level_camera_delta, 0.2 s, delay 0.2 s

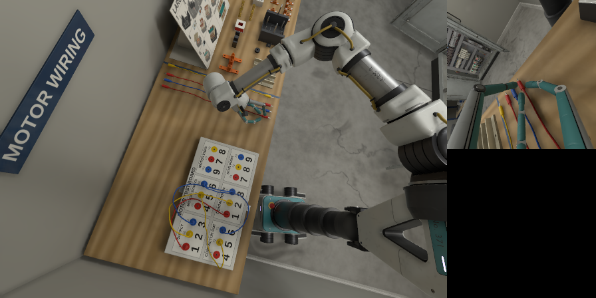R 267 815 371, 76 65 -5, -64 76 4, 21, tips 0 -17 199, 14 8 200, -15 8 200. Base. Camera 847, 11 96 24, 99 -12 0

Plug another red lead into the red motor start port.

R511519507501499499499i500500500m500500500 B500500500
